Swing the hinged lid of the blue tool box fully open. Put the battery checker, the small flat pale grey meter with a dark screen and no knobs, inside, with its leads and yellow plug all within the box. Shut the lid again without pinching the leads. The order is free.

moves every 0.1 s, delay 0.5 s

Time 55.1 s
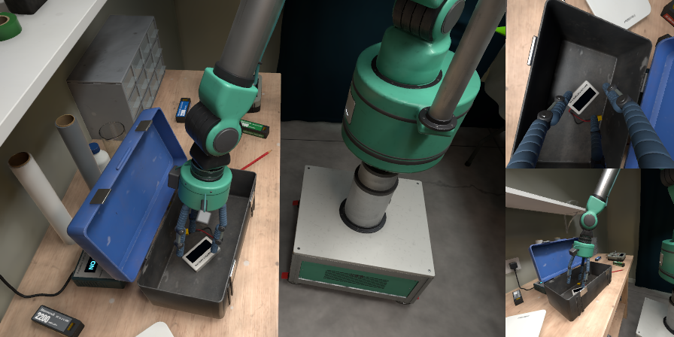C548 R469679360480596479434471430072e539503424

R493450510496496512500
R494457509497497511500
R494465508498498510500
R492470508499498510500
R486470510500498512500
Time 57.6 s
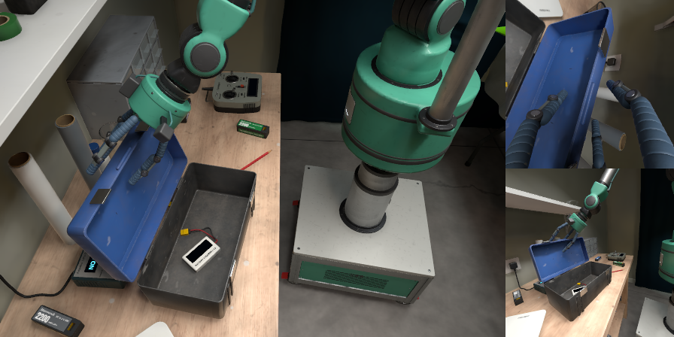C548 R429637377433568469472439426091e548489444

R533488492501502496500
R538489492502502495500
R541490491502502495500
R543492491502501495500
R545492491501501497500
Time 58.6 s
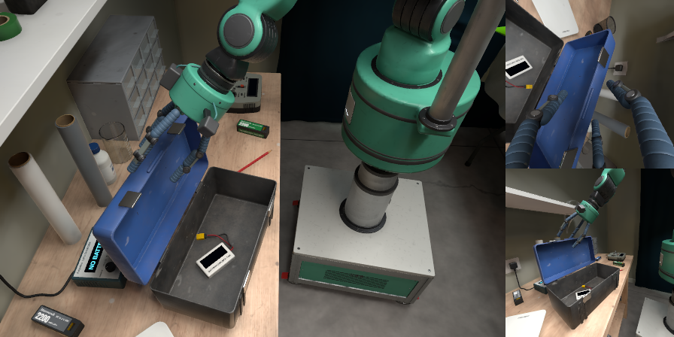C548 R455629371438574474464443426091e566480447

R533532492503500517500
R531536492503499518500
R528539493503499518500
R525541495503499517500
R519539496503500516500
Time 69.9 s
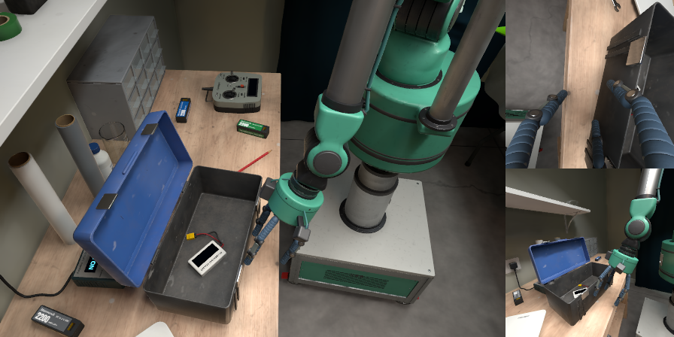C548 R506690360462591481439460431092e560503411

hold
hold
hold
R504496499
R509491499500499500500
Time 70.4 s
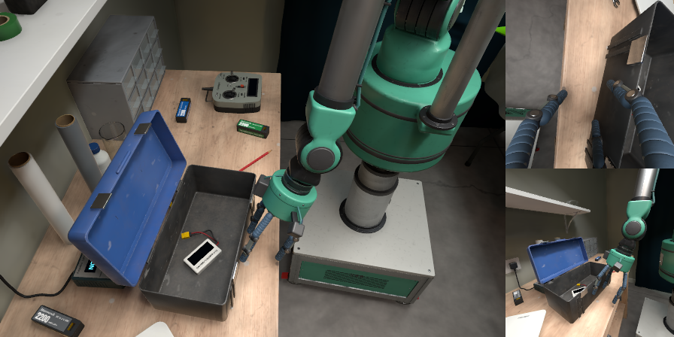C548 R504690361463591480441460430092e558503413

R514481499499498499500
R516471499498496499500
R513460499497495499500
R508454501497495498500
R499451504496495498500
R492450505495496499500
R485451507494497500500
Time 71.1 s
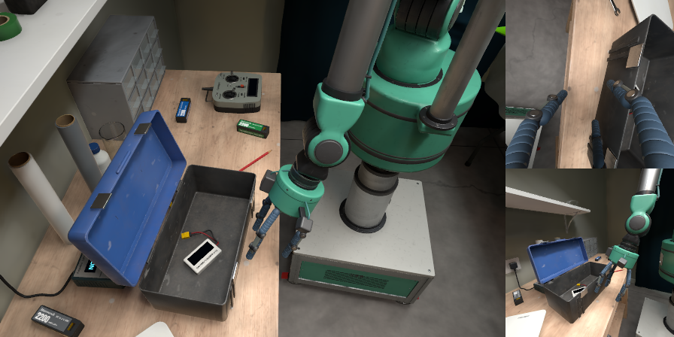C548 R508684361464591478442460429092e561500415

R478454507494498500500
R473457509494499501500
R469458509494500502500
R467460510495500502500
R464463511495500502500
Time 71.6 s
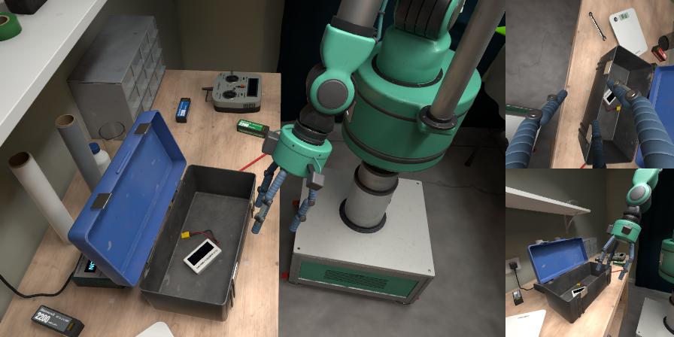C548 R509659362467589468448455428092e571484433

R461467510495500503500
R461467512495500503500
R458470511495500503500
R455476511496500503500
R454478513496499503500
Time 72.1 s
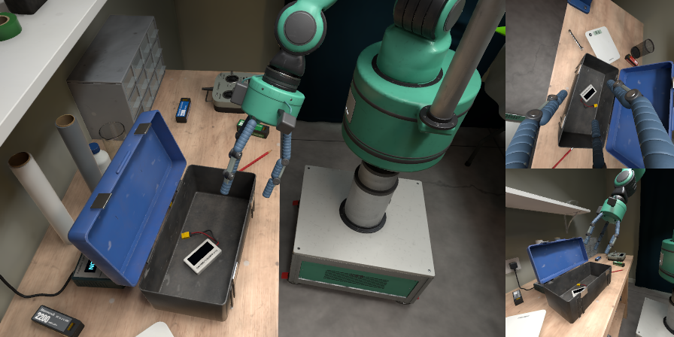C548 R491634367466584457450445433092e578476455

R453482513496499503500
R451490513496499503500
R451496513497498503500
R452505512497498502500
R455511511497498501500
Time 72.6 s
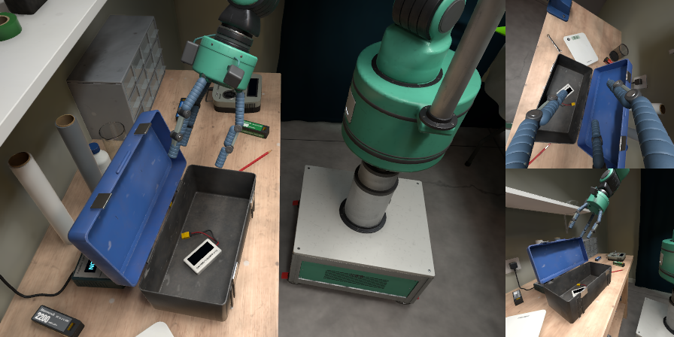C548 R470621373463579451453438437092e577476461

R462518506497498499500
R470522501498498497500
R480524494498499496500
R488522490498500495500
R493520488498500494500
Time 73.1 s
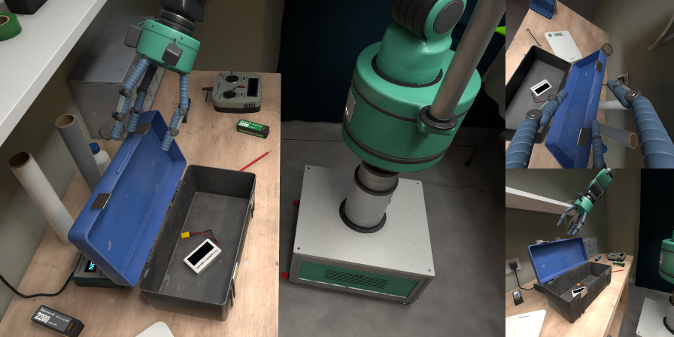C548 R445619379463574444457433439092e564482462

R495518488499500494500
R497512491499500496500
R499507494
R499503498500501499500
hold
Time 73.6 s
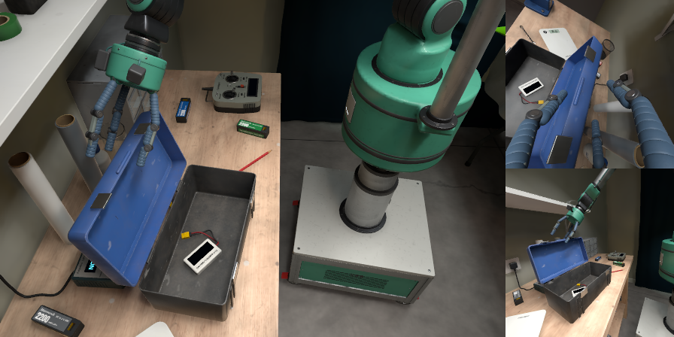C548 R432631376471575440453435441092e544493457

R500499500500500500500
hold
hold
R503497501
R507494501499500500500
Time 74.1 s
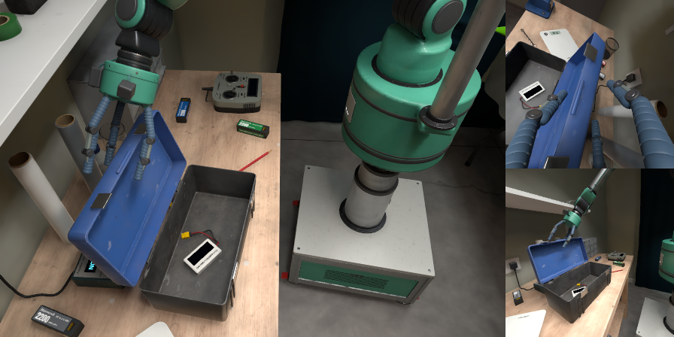C548 R431635374474576440450436441092e540496455

R512490500
R515490498
R518488496
R520487496
R520488496
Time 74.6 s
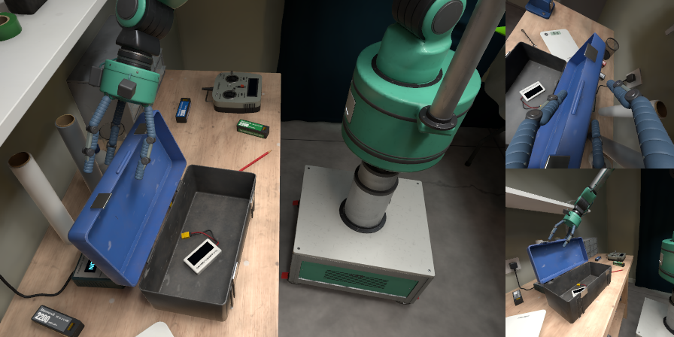C548 R433634374474575439450436442092e541495456

R518490497
R514494498
R510496498500499500500
R505498499
hold
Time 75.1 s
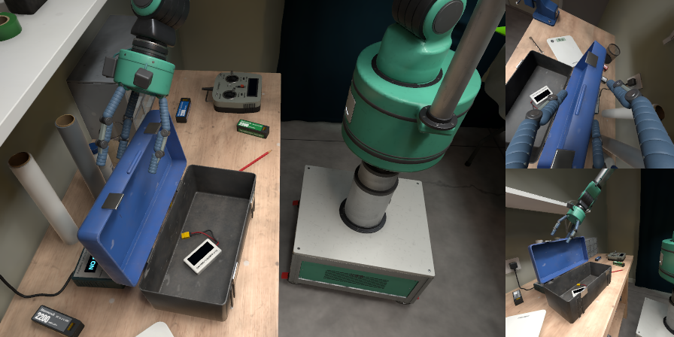C548 R442628372474575439450436442092e550490457

hold
hold
R504499499502501501500
R509499498504501503500
R517499497507501507500
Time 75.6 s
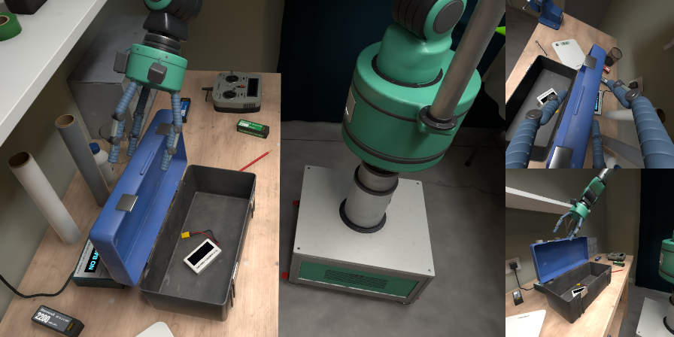C548 R446626371474575439451435441092e554488458

R522499496509502510500
R527499495510503512500
R529501495511504513500
R531503495510504513500
R532504493510503513500
R533509494509503514500
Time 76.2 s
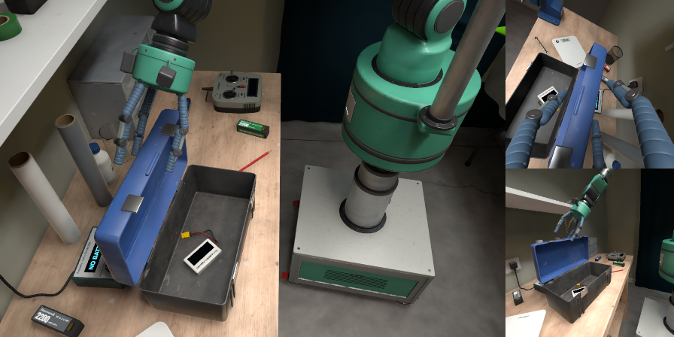C548 R451626371468577445455437437092e561485457

R532516493508504514500
R532520495507504514500
R529523495507503514500
R526526494506502515500
R526526495504502515500
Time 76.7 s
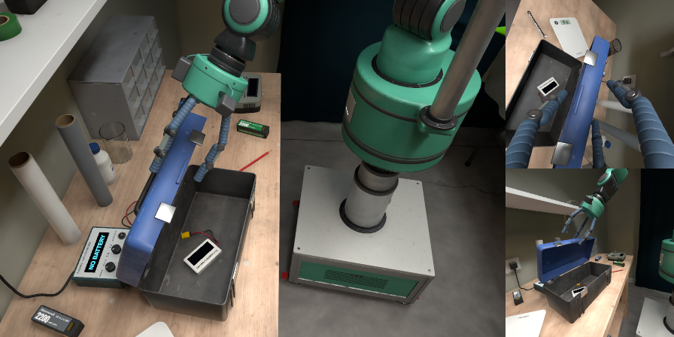C548 R467627368446575462466439428092e576481454

R523529495504501515500
R520529496503501515500
R517529497503500515500
R514526497502500513500
R509518499501500509500
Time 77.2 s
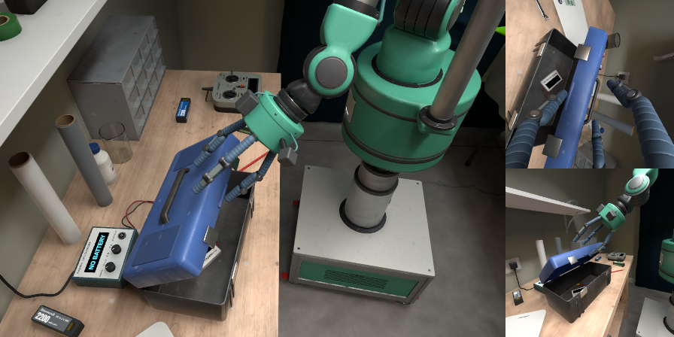C548 R481638365427563473476440423092e580487445

R504510499501500505500
R501503500
hold
hold
hold
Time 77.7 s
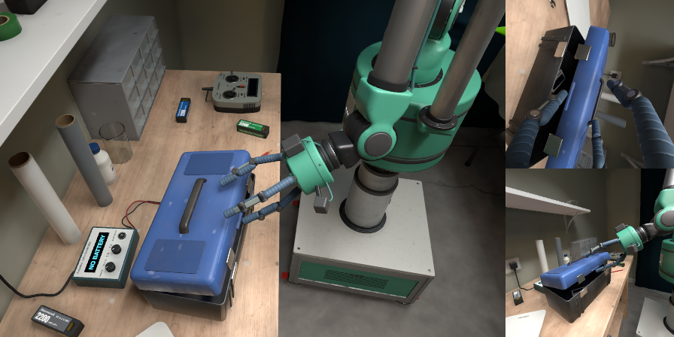C548 R492653363413543478491440420092e579503424

R501502500500500501500
R501504500500500503500
R502508500501500504500
R502510500501500505500
R503512500501500505500
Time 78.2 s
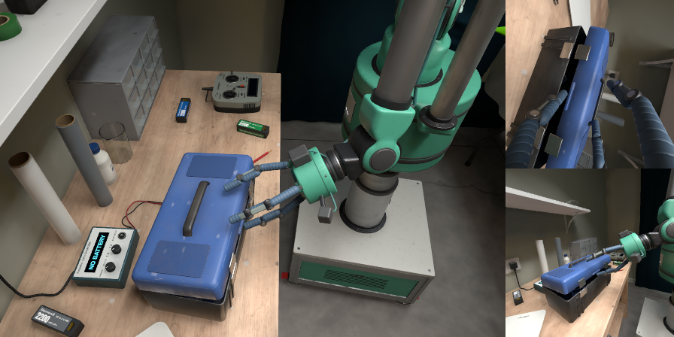C548 R493656363411539478494441420092e579507420

R502513499501500504500
R502512500
R501511500
R501511500500499500497
R501513500
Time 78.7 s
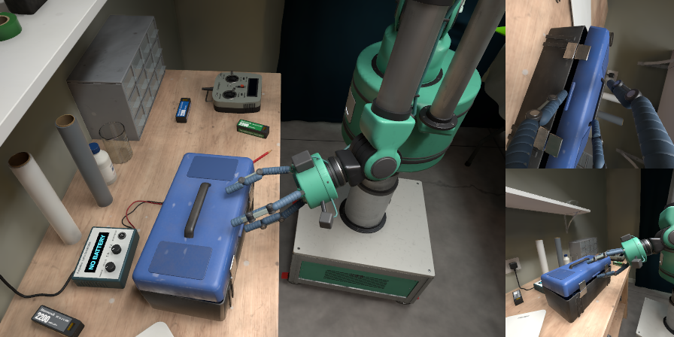C548 R493659363408534478497441419092e578513414

R500511501
R500512501
hold
hold
hold
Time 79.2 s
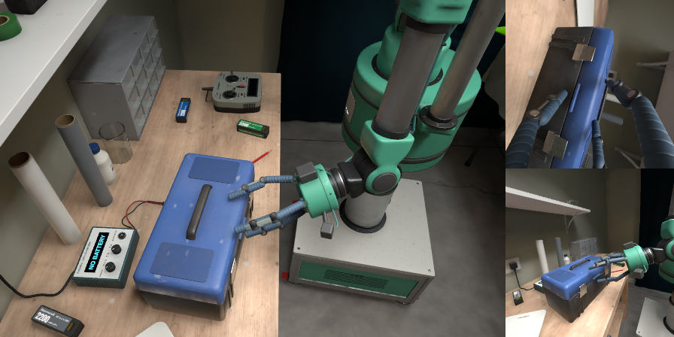C548 R494664363407531479500442418093e577518409

hold
R501508500496500495497
R503504500496500494536
R506497501496500493500
R510487502496500491500
R512475505496500488500
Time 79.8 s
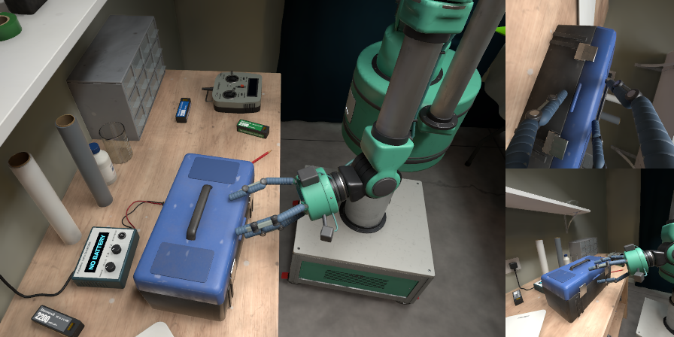C548 R494665363406528479502444417092e576520407

R512466506496500486500
R510463507496500483500
R507462507496500481500
R505463507497500482500
R503468506497500484500
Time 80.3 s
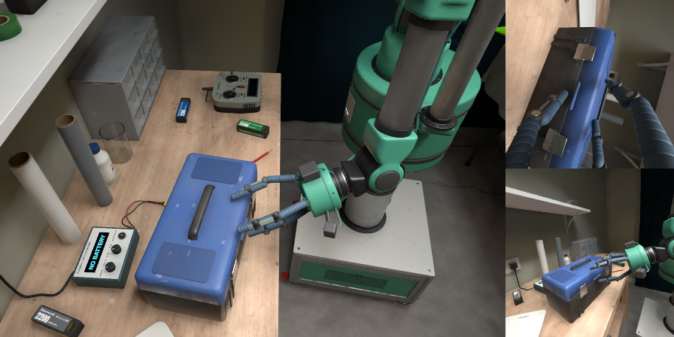C548 R497661363409535479497442419105e580510416

R502477504498500489500
R501485503499501493500
R500493500
R500498500500500499500
hold
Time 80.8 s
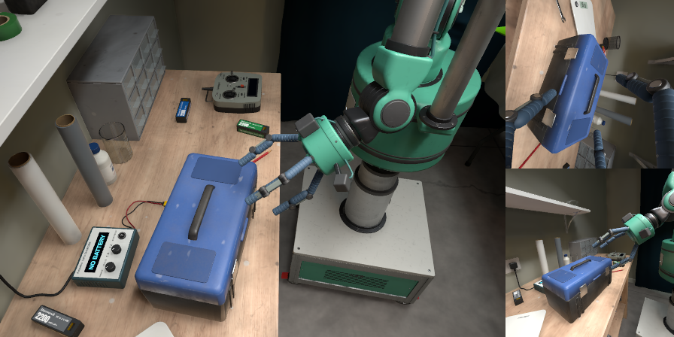C548 R501644367422557475481440422128e587490440

hold
hold
hold
hold
hold
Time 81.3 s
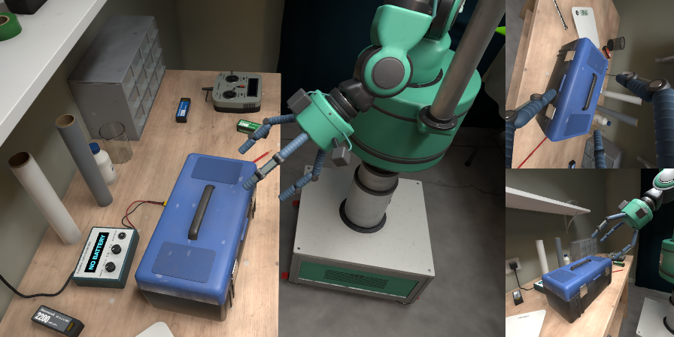C548 R502637368429565474474441423128e590483449

hold
hold
hold
hold
hold
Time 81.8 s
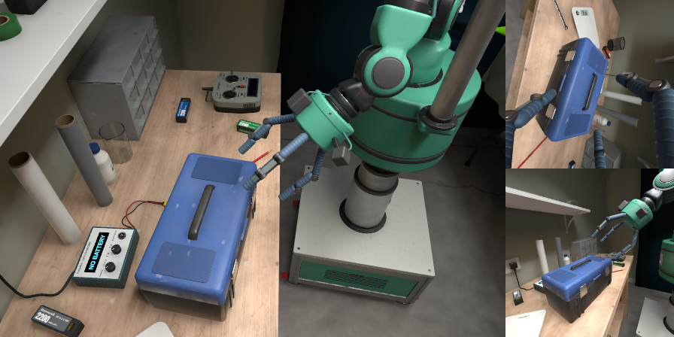C548 R502637368429565474474441423128e590483450

hold
hold
hold
hold
hold
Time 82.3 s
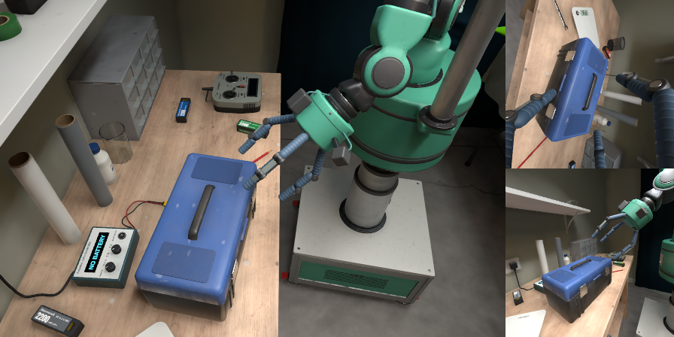C548 R502637368429565474474441423128e590483449

done
